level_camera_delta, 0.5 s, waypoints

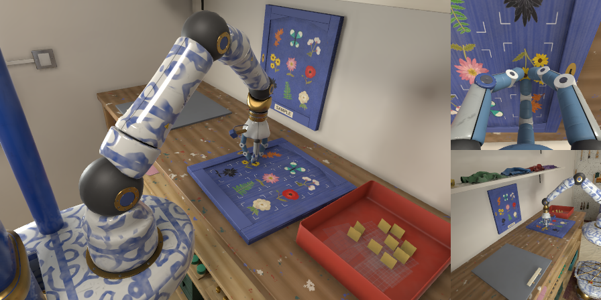R 114 549 832, -1 100 -1, -3 1 100, 8, tips 0 -12 147, 10 6 147, -11 6 147. Base. Camera 593, 2 53 85, 100 -3 0

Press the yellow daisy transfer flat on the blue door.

R494500506504493506499t500500500i500500500m500500500 B500500500
